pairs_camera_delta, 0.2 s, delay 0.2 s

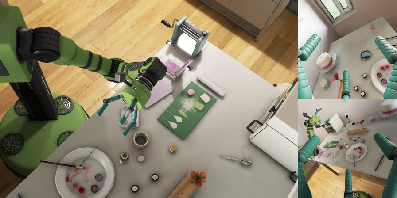R -611 161 790, 98 20 8, -13 86 -50, 102. L -104 77 865, -53 76 -37, -84 -47 25, 102. Camera 1215, 10 -45 -89

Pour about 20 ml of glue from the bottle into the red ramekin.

R: position x=+4 y=-20 z=-40 grip=+1 | L: position x=+5 y=-20 z=-40
